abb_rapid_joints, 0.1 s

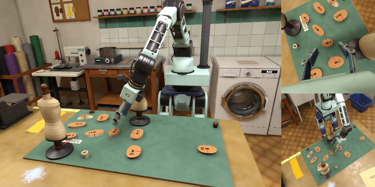R joints 7 47 -7 82 -28 54 104, 575 -249 103, -9 -46 -88, -99 16 2, 84. Torso joints 427. Base. Camera 1316 48 517, -90 -24 -36, -24 97 -5
MoveAbsJ [7.2,47.2,-7.4,81.5,-28.0,54.2,103.8], vmax, fine, tool0;
g_MoveTo 83.7;
Set_torso [427.3];
Set_base [0.0,0.0,0.0];

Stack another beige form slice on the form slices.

MoveAbsJ [9.2,51.0,-8.7,81.2,-28.6,49.1,103.9], vmax, fine, tool0;
Set_base [-0.1,0.1,0.0];
